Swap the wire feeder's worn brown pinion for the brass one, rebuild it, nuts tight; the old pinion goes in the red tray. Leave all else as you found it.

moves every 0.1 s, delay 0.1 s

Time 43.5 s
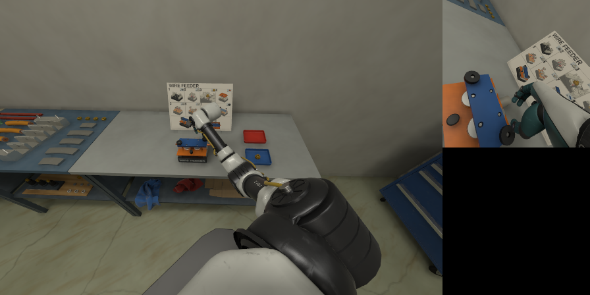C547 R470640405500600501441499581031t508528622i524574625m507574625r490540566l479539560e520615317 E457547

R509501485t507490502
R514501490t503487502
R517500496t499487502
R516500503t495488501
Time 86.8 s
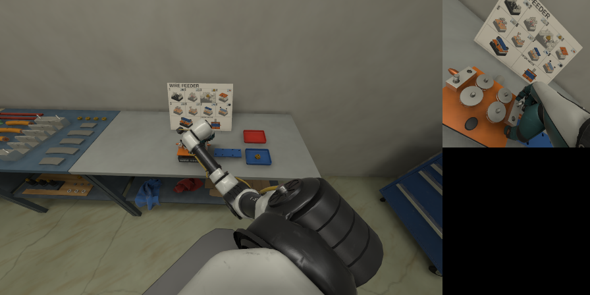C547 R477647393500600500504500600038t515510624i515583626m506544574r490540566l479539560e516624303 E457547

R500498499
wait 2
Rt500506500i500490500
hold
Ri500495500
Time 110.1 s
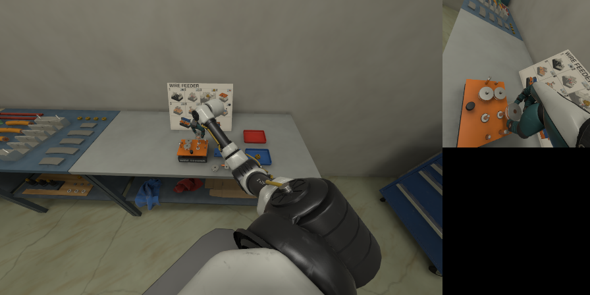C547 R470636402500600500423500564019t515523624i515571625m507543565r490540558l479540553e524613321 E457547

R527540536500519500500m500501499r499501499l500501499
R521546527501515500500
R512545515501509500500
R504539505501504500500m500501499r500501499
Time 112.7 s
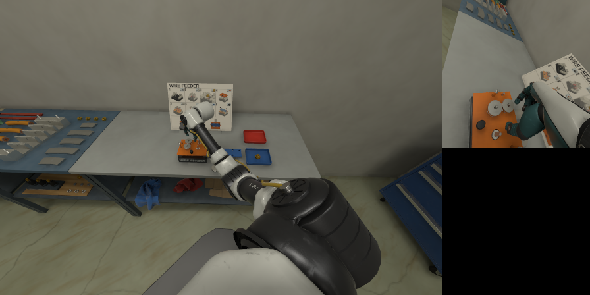C547 R458636393500600500423500564027t515517625i515575625m507544574r490540566l478540558e514616315 E457547

R492498491l501499501
R497498496
hold
hold
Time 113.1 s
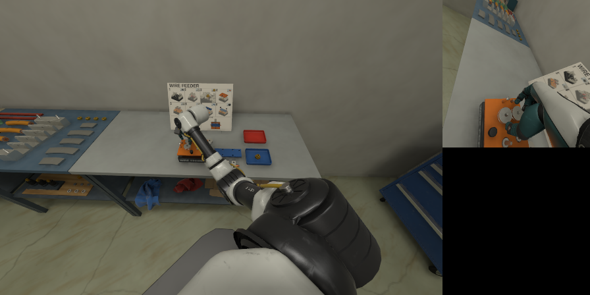C547 R453636389500600500420500560027t515517625i515575625m507544574r490540566l479539560e511617312 E457547

R500504499
R500511498
R500519498
R500523498
R500519499
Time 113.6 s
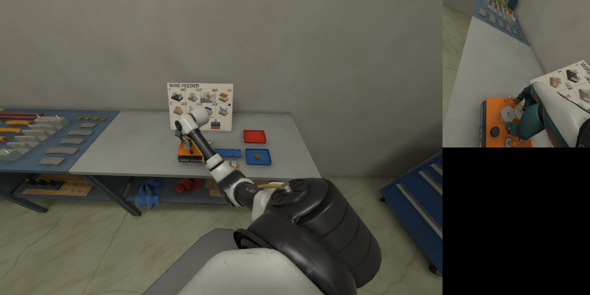C547 R453641389500600500420500560027t515517625i515575625m507544574r490540566l479539560e511618311 E457547

R500511499
hold
R500500498
hold
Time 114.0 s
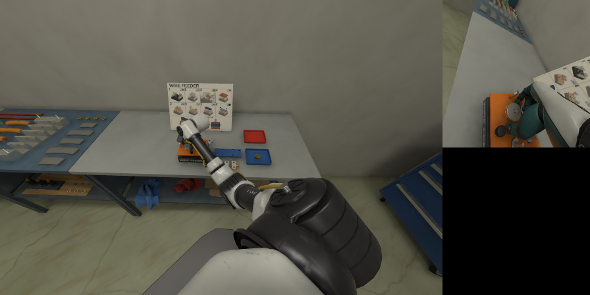C547 R453647389500600500420500560027t515517625i515575625m507544574r490540566l479539560e512619309 E457547

hold
Rt500506500i500495500
hold
Rt500505500i500495500
Rt500501500i500498500
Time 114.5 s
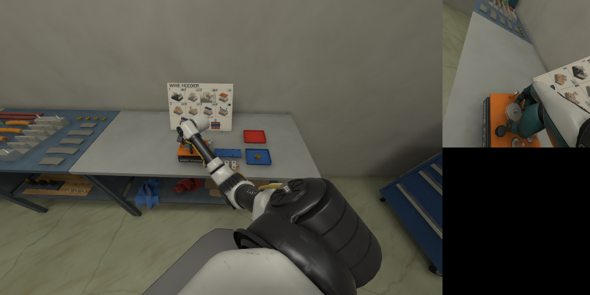C547 R453647389500600500420500560022t515521625i515572626m507544574r490540566l479539560e512619309 E457547

Rt500506499i501493499m500500499r500500499l500500499
Rt501512497i502488497m500500497r500500497l500500497
Rt501515496i502485496l501500497
Rm500500497r500500497
R499494498t501515497i501485497m500500497r500500497l501501498
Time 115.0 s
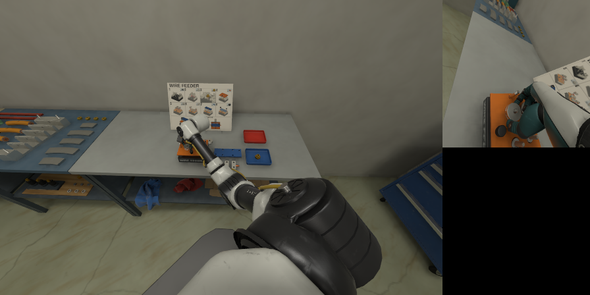C547 R453647389500600500420500560020t515522624i516571625m507544571r490540563l479539557e512619309 E457547

R499488498m500500497l500500498
R500478499m500500497r500500497l500500498
R500469499m500500497l500500498
R497468497m500500497r500501497l500501498
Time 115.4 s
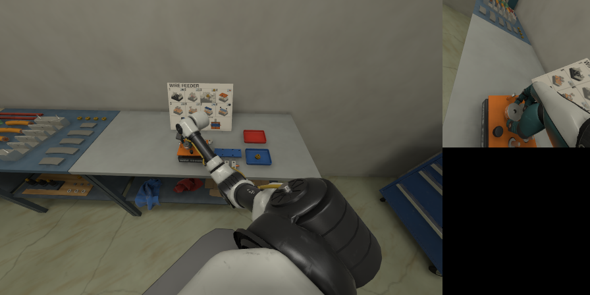C547 R453642389500600500420500560020t515522624i515571625m507544567r490540560l479539554e512619310 E457547

R491474492
R481489485m500500497r500501498l500501498
R469505476
R461523470
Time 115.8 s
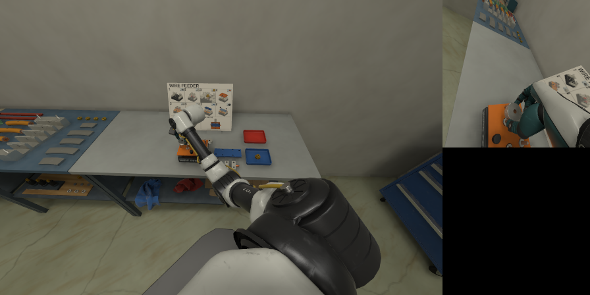C547 R448635385500600500420500560020t515522624i515571625m507544564r490541557l478541552e507617310 E457547

R456536466m500501499r499501499l500501499
R460542469
R469543475
R479540483
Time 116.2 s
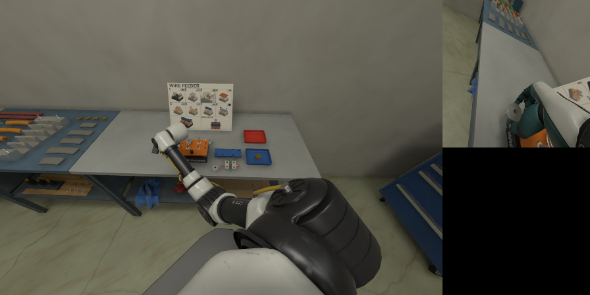C547 R432650373500600500420500560020t515522624i515571625m507545562r490542556l478542551e495620297 E457547

R489532491
R496522496
R500514498
R500506498
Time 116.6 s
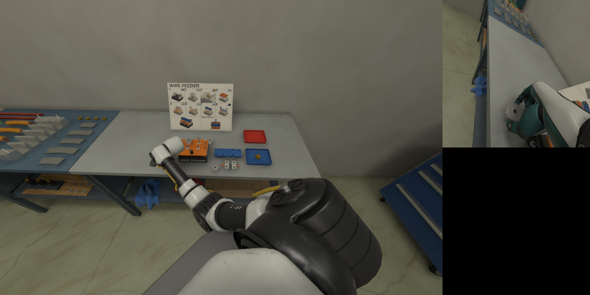C547 R427663370500600500420500560020t515522624i515571625m507545562r490542556l478542551e493621292 E457547

R500501498
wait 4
R500498499t501508499i501493499
R500497499t500499500i500499500
R500496499t500498500i500502500
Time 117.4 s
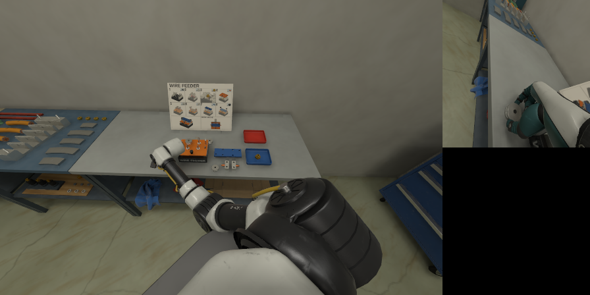C547 R427665369500600500420500560021t515522624i515571625m507545562r490542556l478542551e493621292 E457547

R500494499t500496500i500504500
R500489499t500497500i500504500
R501482500
R505469504m500499505r500498503l500499501
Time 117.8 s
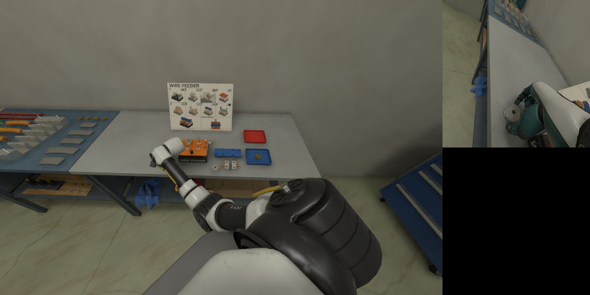C547 R427663370500600500420500560027t515518625i514575626m507545562r490542556l478542551e493621292 E457547

R511458511m500499506r500499506l501498505
R521451522m500500506r500500505l500499504
R530452532m499500506r500500503l500499503
R537462540m499500505r500500502l501498503
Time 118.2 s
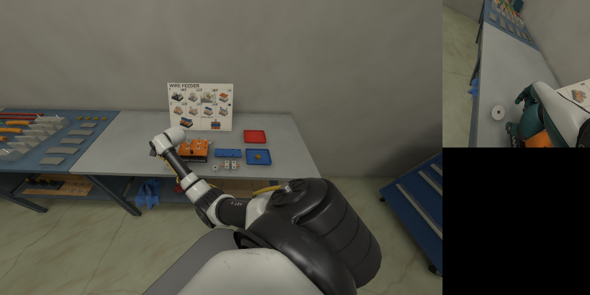C547 R432648375500600500420500560028t515517625i514576626m507544568r490541561l478540555e494619298 E457547

R539474542m500499504r500500502
R537486539m500500502r500500502l501499502
R531493533r500500502l500500501
R522498523r500500502l500501501
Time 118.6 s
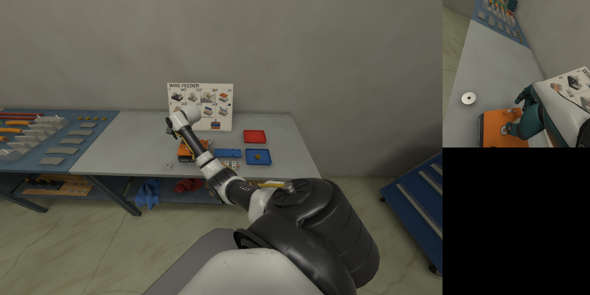C547 R447636392500600500420500560027t515517625i514576626m506543574r490541564l479538558e504614313 E457547

R514498514
R506498505l500501501
hold
hold
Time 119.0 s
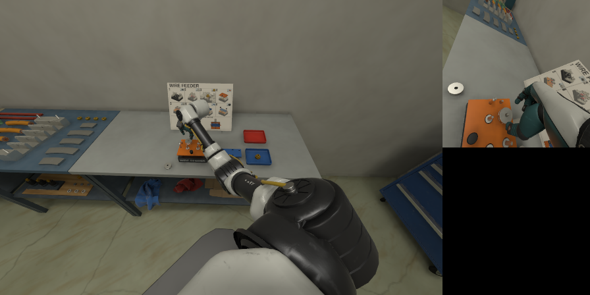C547 R454636399500600500420500560028t515517625i514576626m506544574r490541566l478539559e509611318 E457547

R500504499
R500511499
R500519498
R500522498
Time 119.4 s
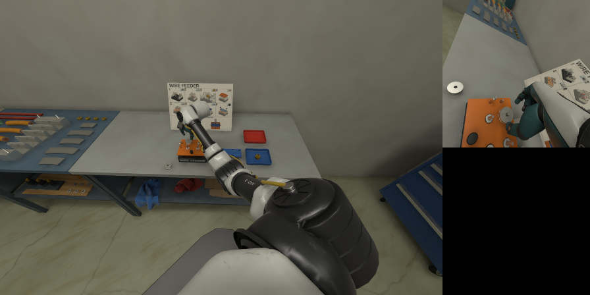C547 R454639399500600500420500560028t515517625i514576626m506544574r490541566l478539559e509611318 E457547

R500518498
R500511498
R500504498
hold
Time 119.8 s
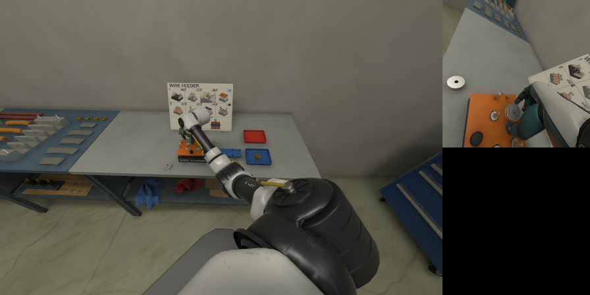C547 R454646399500600500420500560028t515517625i514576626m506544574r490541566l478539559e510613316 E457547

hold
hold
Rt500506500i500494500
hold
Ri500493500
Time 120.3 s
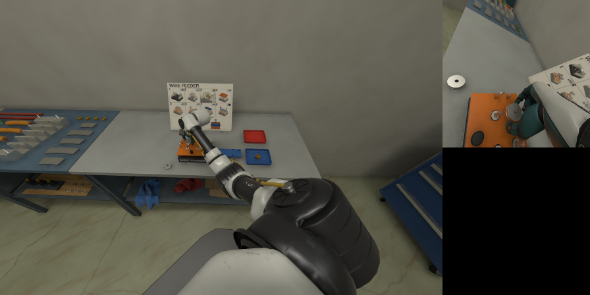C547 R454647399500600500420500560023t515520625i515574626m506544574r490541566l478539559e510613316 E457547

R500498499t500501500i500497500
Rt500506499i501492499
Rt501512498i502487497m500500497r500500497l501500497
Rt501515497i502484496
Rm500500497r500500497
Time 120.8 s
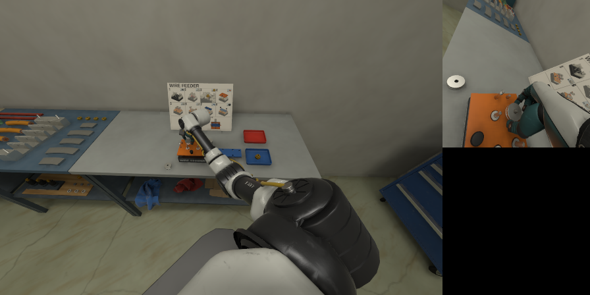C547 R454647399500600500420500560021t515522625i515571626m506544573r490541565l478539558e510613316 E457547

R500493498t502517496i502484496m500500497r500500497l501501498
R500485498m500500497l501501498
R500475499m500500497r500500497l500500498
R499466499t501515496m500500497l500500498
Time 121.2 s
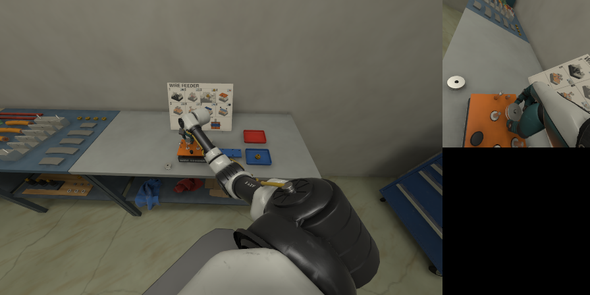C547 R454645399500600500420500560020t515522624i515570626m506544569r490541561l479540555e510613316 E457547

R493468495m500500497r500501497l500500498
R483477491
R469490484t502516497m500501497r500501498l500501498
R454500478
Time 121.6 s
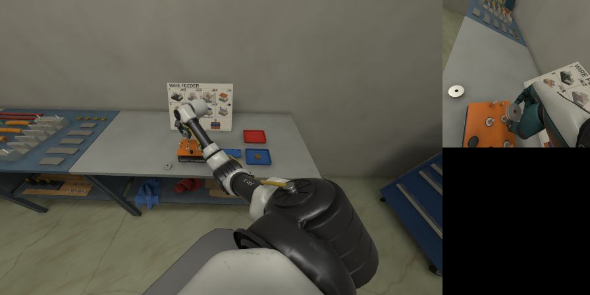C547 R451634398500600500420500560020t515522624i515570626m506544565r490541558l479540553e506611318 E457547

R446514474
R446530474r500501499l500501499
R458542479
R472548485
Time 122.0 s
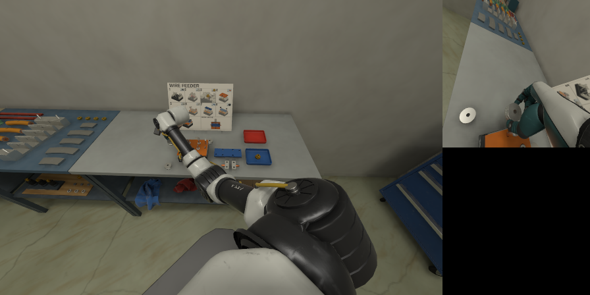C547 R431640389500600500420500560020t515522625i515570626m506545563r490542557l478541551e491610310 E457547

R486546492
R496540496
R500528499
R501518498
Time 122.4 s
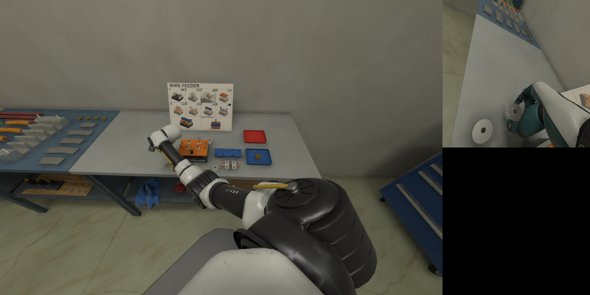C547 R423659385500600500420500560020t515522625i515570626m506545563r490542556l478542551e487610306 E457547

R500508499
hold
hold
R501499498
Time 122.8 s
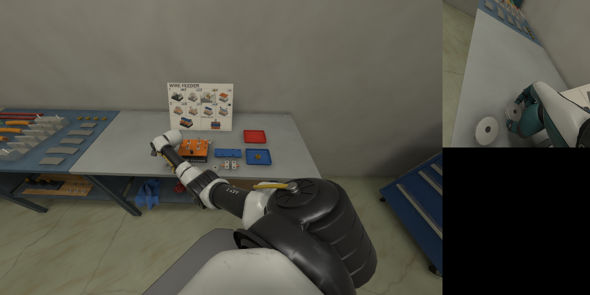C547 R423665385500600500420500560020t515522625i515570626m506545563r490542556l478542551e487610306 E457547

hold
hold
R500498499t501512498i501488498
R500497499t500504499i500496499
R500496499t500499500i500501500
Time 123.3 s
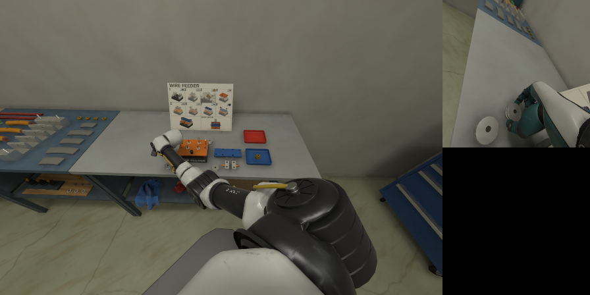C547 R423665385500600500420500560021t515522625i515570626m506545563r490542556l478542551e487610306 E457547

R500494499t500497500i500503500
R500488499t500495500i500505500
R501480498
R508466497501505500500t500498500m500499503r500499502l500499501
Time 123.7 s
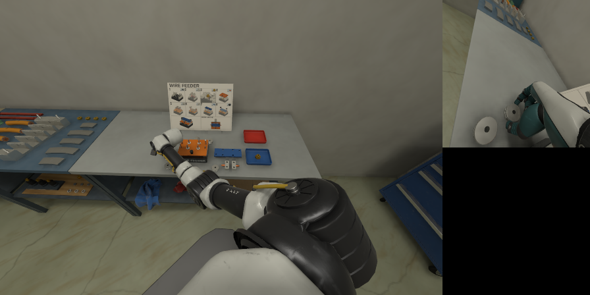C547 R423663385500600500420500560026t515519625i515574626m506545563r490542556l478542551e488610306 E457547

R517454495502512500500m500500506r500497503l501498505
R530450493504522500500t500501500m500500506r500499506l500499504
R541452491506530501500i500499500m500500506r500499504l501498504
R549465490507535502500m500499505l500499504
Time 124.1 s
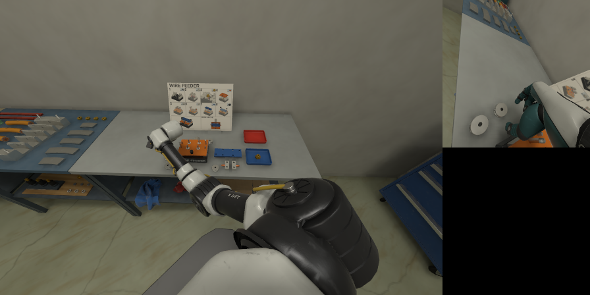C547 R430646384500600504431497573029t515517625i515577626m506544568r490540560l478540554e490615301 E457547

R553477490507538503500m500499504r500500502l501499504
R551489490507537503500m500500502r500500502
R545496492507534503500m500500501r500500502
R534499493505525503500r500500502
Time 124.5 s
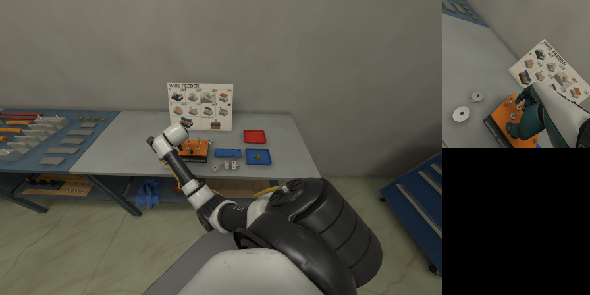C547 R450636381499599514476486596027t515518625i515576626m506543573r490540563l479539559e496624290 E457547

R521499495503516502500m500500501
R511499497r500500502
hold
hold
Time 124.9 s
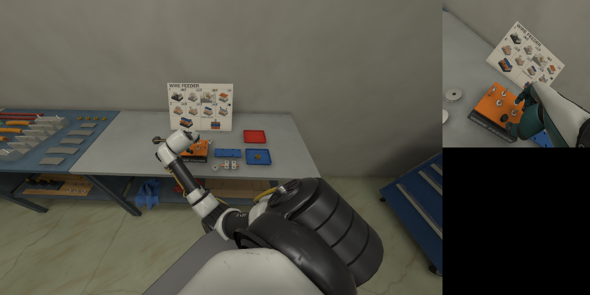C547 R460636379500598519502481598027t515518625i515576626m506543574r490540566l479539559e499627285 E457547

R499498499500501500500
hold
hold
Ri501501500
